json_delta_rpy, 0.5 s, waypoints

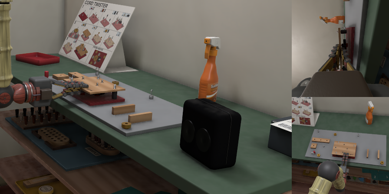R 535 28 58, 98 17 -1, -1 0 -100, 5. Base. Camera 68 -1362 435, 44 86 -26, 89 -44 7

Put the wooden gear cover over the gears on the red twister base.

{"arm": {"position": {"x": 0.1, "y": 1.2, "z": -2.5}, "grip": 0.00}, "base": {"forward": -0.2, "left": 0.2, "turn_left": 0.0}}
